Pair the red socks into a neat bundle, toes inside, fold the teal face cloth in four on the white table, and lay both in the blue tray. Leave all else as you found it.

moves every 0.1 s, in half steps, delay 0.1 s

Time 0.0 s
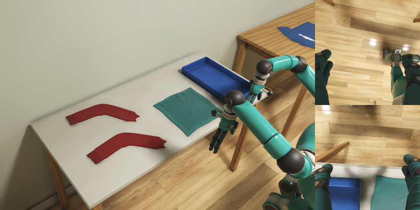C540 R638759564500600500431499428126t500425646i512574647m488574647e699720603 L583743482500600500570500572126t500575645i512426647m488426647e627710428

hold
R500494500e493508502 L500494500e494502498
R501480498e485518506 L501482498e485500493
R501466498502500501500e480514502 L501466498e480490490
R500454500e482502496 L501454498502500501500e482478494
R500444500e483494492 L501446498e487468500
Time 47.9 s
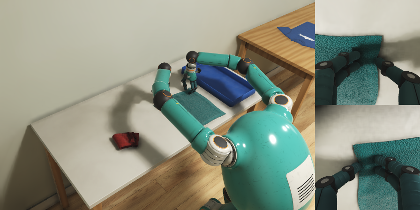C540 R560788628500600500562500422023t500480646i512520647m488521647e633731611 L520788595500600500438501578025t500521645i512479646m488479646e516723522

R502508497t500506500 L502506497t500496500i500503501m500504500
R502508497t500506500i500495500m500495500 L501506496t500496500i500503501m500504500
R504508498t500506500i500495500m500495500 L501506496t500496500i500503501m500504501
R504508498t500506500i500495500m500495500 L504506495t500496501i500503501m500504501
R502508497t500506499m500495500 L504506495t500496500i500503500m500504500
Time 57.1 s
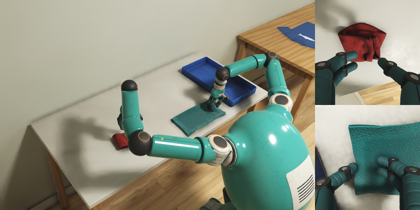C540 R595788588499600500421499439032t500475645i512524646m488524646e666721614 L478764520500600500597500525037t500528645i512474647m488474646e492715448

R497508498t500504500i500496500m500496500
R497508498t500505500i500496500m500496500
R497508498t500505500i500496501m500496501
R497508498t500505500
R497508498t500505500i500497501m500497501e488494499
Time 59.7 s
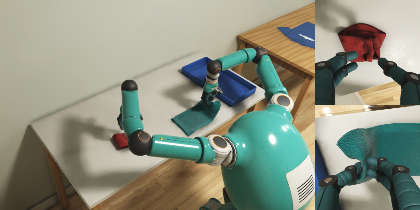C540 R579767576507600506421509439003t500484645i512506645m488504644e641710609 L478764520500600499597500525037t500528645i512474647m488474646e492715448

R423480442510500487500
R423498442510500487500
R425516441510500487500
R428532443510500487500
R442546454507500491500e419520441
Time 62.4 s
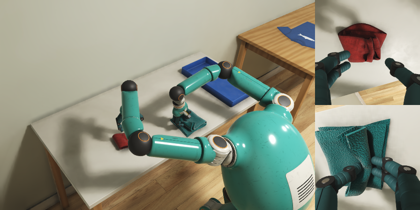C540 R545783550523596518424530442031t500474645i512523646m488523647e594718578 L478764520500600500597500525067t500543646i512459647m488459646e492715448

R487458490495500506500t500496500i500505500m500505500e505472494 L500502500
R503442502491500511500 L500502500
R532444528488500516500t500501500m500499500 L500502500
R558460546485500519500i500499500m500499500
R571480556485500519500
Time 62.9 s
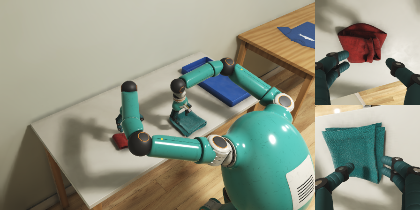C540 R546771551514598511422518440047t500467646i512532647m488532647e604711588 L477765520500600500597500525068t500543646i512458647m488458646e492715448

R571496556486500517500
R561502545489500514500e592504567
R548502536491500511500e575500547
R528502519493500505500
hold
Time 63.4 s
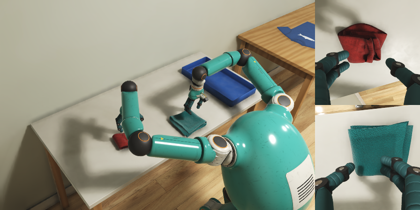C540 R562770563500600501421500439047t500468646i512532647m488532647e626712604 L478765520500600500597500525068t500543646i512458647m488458646e492715448

hold
hold
hold
hold
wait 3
R505524504498500503500 L504528501499500504500
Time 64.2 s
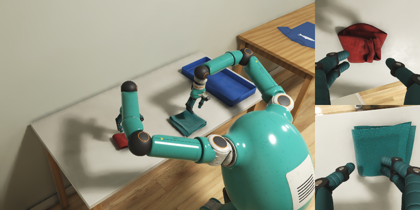C540 R562770563500600500421500439047t500468646i512532647m488532647e626712604 L478765520500600500597500525068t500543646i512458647m488458646e492715448

R511548509495498506500 L509556505498500509500
R513560510494498508500 L509568505497500513500
R508556506494498508500 L508566503497500513500
R505548504495500506500 L504558501497500510500
R503544502496500505500 L503552500498500509500
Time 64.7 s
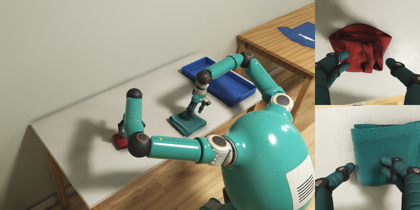C540 R564783565494600495422492438047t500468646i512532647m488532647e631721609 L479781521490599497596511525068t500543646i512458647m488458646e491719449

R502534501496500505500 L502538501
R502526501498498503500e508512506 L500530500499500504500
R502516501e502504501 L500518500
R502512501500500500500
hold
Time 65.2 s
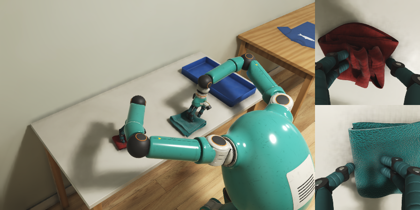C540 R564788565490599493423488438046t500468646i512531646m488531646e633723610 L479787521486599497596515525069t500543646i512457646m488457646e490720450

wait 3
Rm500500501 Lm500501501
hold
Ri500500501 Lm500502501
hold
hold
R500510500t500505500i500496501m500495501 L498506499t500495500i500506500m500505500
R498508499m500495500 L496508499500500500500i500505500
R497508498500500497500t500505500i500495500 L494508498t500495500i500505500
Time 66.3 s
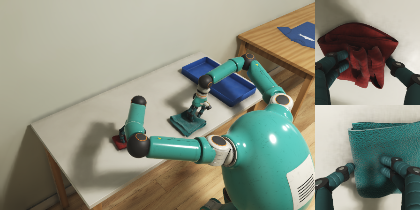C540 R564787565489599492423487438043t500470646i512530647m488530647e633723610 L479787521485599497596515525066t500541646i512458646m488458647e490720450

R497508498498500499500t500505500i500495500m500495500 L494508498498500499500t500495500i500505500m500505500
R497508498t500505500i500495500m500495500 L491508498498500499500t500495500i500505500m500505500
R497508498500500500500t500505500i500495500 L492508497499500502500t500495500i500505501m500505500
R495508496499500502500t500505500m500495500 L492508497t500495500i500505501m500505500
R495508496497500500500t500505500i500496500 L492508497499502502500t500495500i500505501m500505500
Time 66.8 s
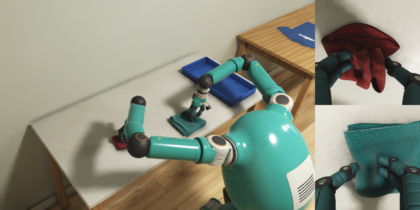C540 R563787564487599491423484438031t500476646i512525646m488525646e633724610 L478787521482598496595518525055t500535646i512463646m488463646e490720449

R495508496496500502500t500506499i500496500m500496500 L491508498498500503500t500495500i500505500m500505500
R495508496498500503500t500506500i500496501m500496501 L492508497498500503500t500495500i500505500m500505500
R495508496496500505500t500506500i500496501m500496501 L492508497498500503500t500495500i500505500m500505500
R495508496495500503500i500496501m500496501 L491508498498500503500t500495500i500505500
R495508496493500505500t500502499i500495500m500495500 L491508498498500503500t500495500i500505500m500504500
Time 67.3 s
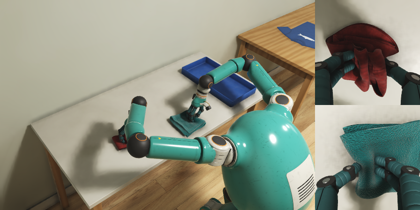C540 R562787563483598487423479439021t500481646i512519646m488519647e635726611 L476787520479598495595522524042t500529646i512470646m488470646e490720450

R495508496494498508500i500495500m500495500 L491508498498500506500t500495500i500505500m500504500
R495508496494498508500i500495500m500494500 L492508497497500508500t500495500m500504500
R497508498495500503500i500495500 L492508497497500508500t500495500i500504500m500504500
R497510498496500502500t500502500i500494500m500494500 L491508498498500509500t500495500i500504500m500504500
Rt500502499m500493499 L491508498497500510500t500495500i500504500
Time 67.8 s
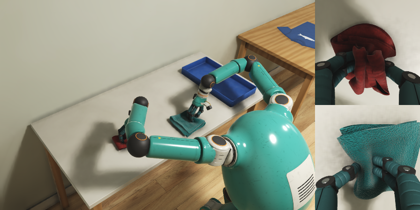C540 R561787562477596482425470440019t500479646i512515647m488515647e639727613 L475787520471595493592530524028t500521645i512476646m488476646e490720450

Ri500493499m500493499 L492508497494500513500t500495500i500504500m500503500
Ri500493499m500497499 L492508497494500513500i500504501m500503501
Rt500507498i500494498m500494498 L494508498496500512500t500496501m500503501
Rt500518494i500486494m500486494 L494506498495500509500t500496500i500504500m500504500
Rt500528488i500479490m500478490 Lt500496500i500506500m500505500
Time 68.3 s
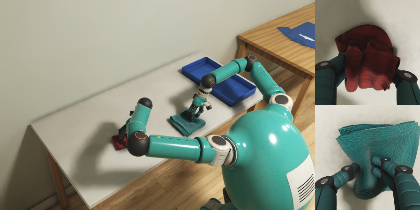C540 R561787562476595482426470440018t500478646i512513648m488514647e639728613 L473787520461592491589540522021t500516645i512478647m488478647e490720453

Rt500529485i500477488m500476488 Lt500495500m500506500
Rt500526486i500478489 L497506498500500500500t500499500i500506500
Rm500477489 Li500507499m500507499
Rt500523488 Lt500500499i500508499m500508499
Li500503499
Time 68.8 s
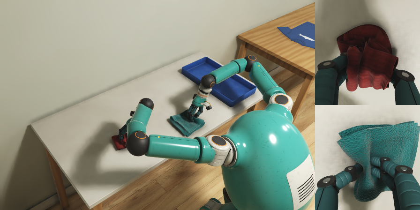C540 R561787562476595481426470440009t500485643i512512646m488512646e639728613 L473787520459591490588542522017t500515646i512482647m488482648e490720452

Lt500497499i500504498m500504498
Lt500486494i500512495m500512495
R500500500502500497500 L496492499500496497500t500476488i500521491m500519491
R498486499504496495500 L493466499502490497500t500472485i500524490m500523490
R495470496505494494500 L488436499505484494500
R494454495507492495500e481466488 L487410497506478492500e504490495
R494442495507492495500e481458485 L497400510506476492500e507470511
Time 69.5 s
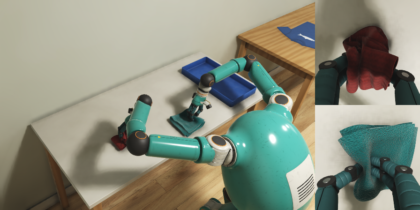C540 R560783562479596483427473437009t500485643i512511646m488511646e636723611 L471778519463592489587538531010t500512644i512484646m488485646e491718451

R492436494508490493500 L514402531506474492500e507460536
R491430493508488493500 L535418558506472492500
R492428491508486493500 L556448577506472492500
R491426488508486493500 L566464588505472494500
R490424484509486492500 L569468590505470494500e519474599
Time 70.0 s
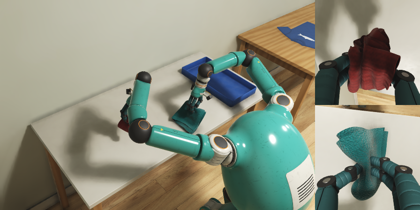C540 R558764560486598488433482428008t500485643i512511646m488510646e629713606 L480757533473595487579529554010t500512644i512484646m488485646e492711469

R491428483509488492500 L569470590505470491500e530464595
R492430481508488493500 L569470590505472491500e540458595
R494436482505488494500 L566472588503472492500e546462590
R494442482505488494500 L564472584504472495500
R495450483505490494500 L557476573504476495500
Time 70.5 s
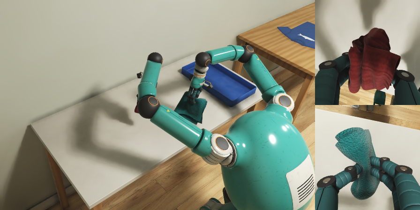C540 R556744554495600494441492419008t500485644i512511646m488510646e622702598 L501748558485598484562522576010t500512644i512484646m488485646e503702494

R496460486504492495500 L545480559501482496500
R496474492502494497500 L529488538501488496500
R498488496 L514496518501494498500
hold
L498500499
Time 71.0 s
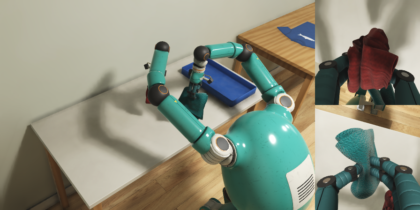C540 R556738552497600496445495417008t500485644i512510646m488510646e619699594 L508745567489598483555520581010t500511644i512484646m488485646e509701504

hold
hold
hold
hold
hold
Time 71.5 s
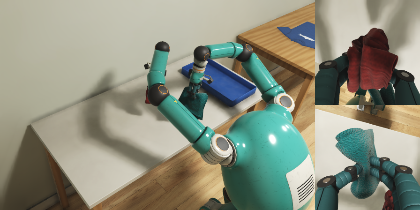C540 R556738552497600496445495417008t500485644i512510646m488510646e619699594 L508745567489598484555520581010t500511644i512484646m488485646e509701504

hold
hold
hold
hold
hold
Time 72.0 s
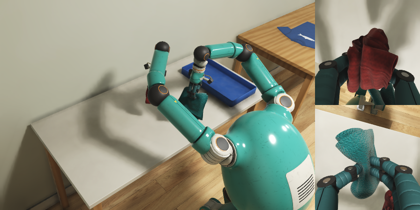C540 R556738552497600496445495417008t500485644i512510646m488510646e619699594 L508745567489598484555520581010t500511644i512484646m488485646e509701504

hold
hold
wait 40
B502498498
B505493494
B509487489
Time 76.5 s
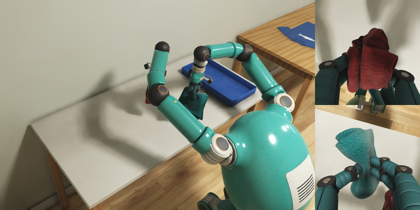C540 R556738553497600496444495417008t500485644i512510646m488510646e620699595 L508745568489598484555520581010t500511644i512484646m488485646e510701506

B513481484
B516476480
B519472477
B521469474
B523467471
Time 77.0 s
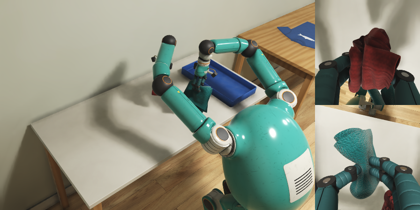C540 R567738575497600496438495422008t500485644i512510646m488510646e634699611 L521745594488598485561520576010t500511644i512484646m488485646e517701530

B524464469
B525463468
B525463469
R500500500 B525463469
Re502492497 B524465470
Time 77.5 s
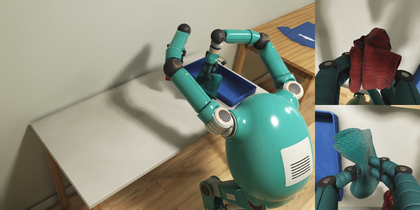C540 R585738601496600496430495429008t500485644i512510646m488510646e657699632 L540745625486598486569520570010t500511644i512484646m488485646e532701566

B522467472
B519471475
B517475478
B515479482
B511484487
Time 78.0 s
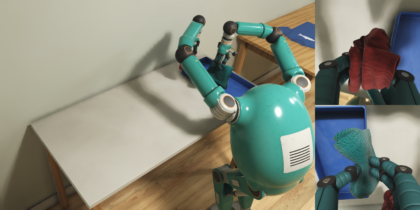C540 R603738624496600496424495436008t500485644i512510646m488510646e677699646 L561745651485598487575520563010t500511644i512484646m488485646e546701592

B507490492
R498498496501502498500 B503496496
hold
R498500499
hold
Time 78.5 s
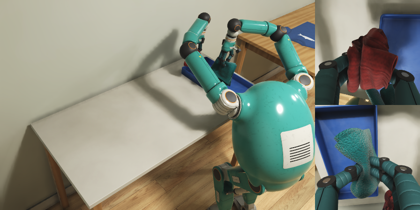C540 R607738628497600497422495438008t500485644i512510646m488510646e680698648 L566745657484598488577520561010t500511644i512484646m488485646e548701596

hold
hold
hold
hold
hold
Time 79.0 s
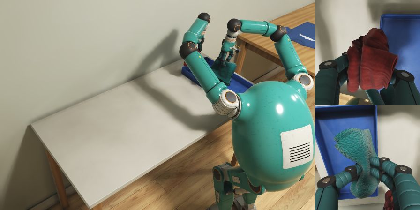C540 R607738628497600497422495438008t500485644i512510646m488510646e680698648 L566745657485598488577520561010t500511644i512484646m488485646e548701596

hold
hold
hold
hold
hold
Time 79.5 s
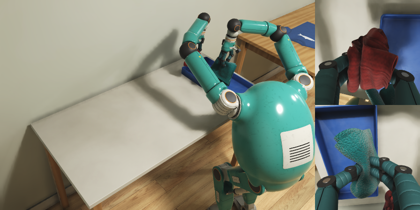C540 R607738628497600497422495438008t500485644i512510646m488510646e680698648 L566745657485598488577520561010t500511644i512484646m488485646e548701596

hold
hold
hold
hold
hold
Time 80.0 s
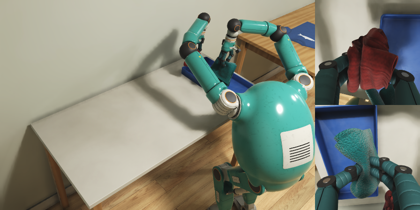C540 R607738628497600497422495438008t500485644i512510646m488510646e680698648 L566745657485598488577520561010t500511644i512484646m488485646e548701596

R506522492 L521500509
R513544487499500502500 L545502520499500502500
R521562489 L562510528
R527570491499500502500 L565524531499500502500
R533578500499500502500e535534523 L550554524498500503500
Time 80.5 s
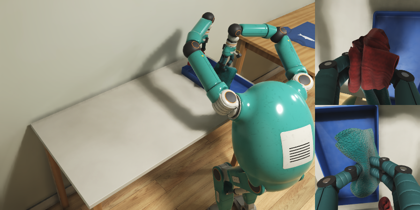C540 R612751626496600496422494438008t500485644i512510646m488510646e684704652 L578748662484598487576521561010t500511644i512484646m488485646e557703603

R540582514499500502500e547538524 L535580517
R547582527498500503500e559546526 L528592519499500502500
R548576536e561546523 L528590522498500503500
R549572538499500502500e562544518 L535584527
R544566537499498502500e557536512 L539570531499500502500
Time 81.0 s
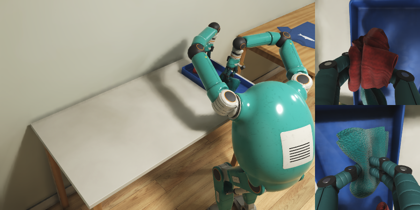C540 R622770632494600495422492437008t500485644i512510646m488510646e699716658 L585768667481597484575525561010t500511644i512484646m488485646e564714611

R538558532 L536558531500500503500
R533548526499500502500 L532548528500500503500
R525538520 L527538521499500502500
R520530516 L520528516
R511516509 L511516509
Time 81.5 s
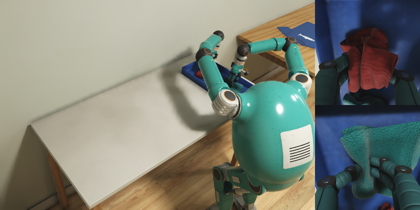C540 R632784640492600494423490437008t500485644i512510646m488510646e710723659 L595782675479596483575527561010t500511644i512484646m488485646e577723616

hold
hold
hold
hold
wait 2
R503504502498500499500t500521490i500482492m500482492 L503500502t500478488i500520492m500518493
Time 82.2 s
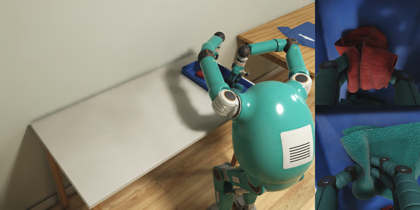C540 R632784640492599494423490437008t500485644i512510646m488510646e710723659 L595783675479596483575527561010t500511644i512484646m488485646e577723617

R506502505t500507496i500497497m500497497 L505500504t500495496i500505497m500504497
R508498506t500489501i500515500m500515500 L508496506t500517501i500487500m500486500
R508492506t500481502i500522501m500522501 L511490509t500526501i500479500m500479500
R503478502t500481502i500523501m500523501 L509480507t500527501i500478500m500477501
R500464500t500486501i500518500m500519500 L505468507i500486500m500486500
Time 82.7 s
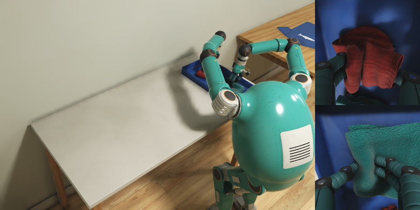C540 R634782641492599493423490437042t500469645i512528647m488528647e712722659 L597781677479596483575527561049t500534645i512467647m488467646e581723617

R494448498502500497500t500496500i500506500m500507500 L500452500504500495500t500506500i500495500m500495500
R491436493504500495500m500500499 L494436495509500489500t500499500
R484424488504500495500t500502500i500497500m500497500e470452489 L483422489512498484500t500498500
R478414483505500494500m500497500 L478414483514498483500
R475414480507500495500 L470414476512500484500
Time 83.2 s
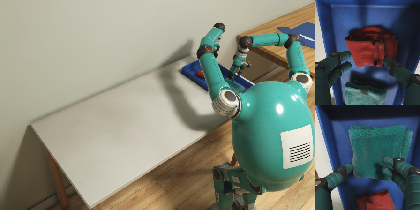C540 R630762638497600497423495436051t500465646i512534646m488534646e706712657 L594761674491599492577512563060t500539645i512462646m488462646e570712612

R473422479505500494500 L468422472512500484500
R476434481504500495500 L470434476511500486500
R480448484504500495500 L475450480509500489500
R491470493 L487474490e481484482
R497490498 L497492498501500498500e497490495
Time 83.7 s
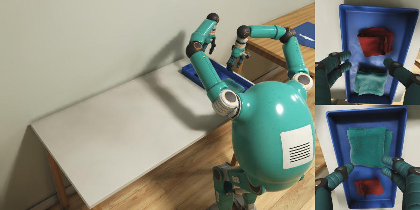C540 R625748634500600500423500436050t500466646i512533646m488533646e697703654 L588747669500600500577500563059t500539645i512462646m488462646e557705604

L502500501
hold
hold
hold
hold
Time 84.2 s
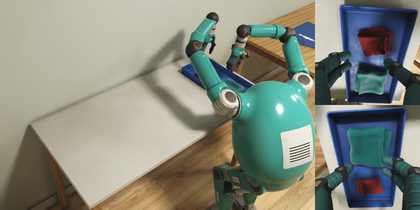C540 R625748634500600500423500436050t500466646i512533646m488533646e697703654 L588747669500600500577500563059t500539645i512462646m488462646e557704603

hold
hold
hold
hold
hold
